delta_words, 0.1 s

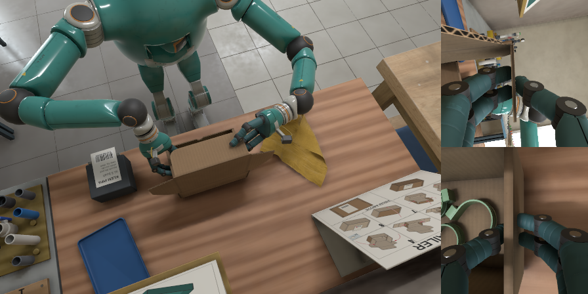R -144 799 235, 30 88 -36, -92 17 -35, 4, tips 0 -12 144, 12 9 146, -12 10 146. L 46 643 257, -81 -6 -58, -7 -98 20, 0, tips 0 6 145, 12 -9 146, -12 -7 146. Base. Camera 1646, 1 93 36, 100 -1 0

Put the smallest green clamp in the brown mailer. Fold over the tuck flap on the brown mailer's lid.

R right 1 down 1 tipaway 0 close 4t500526485i500480489m500479489 L right 7 down 12 near 4 tipnear 13 tipright 5t500472482i500522488m500519489 B500500500
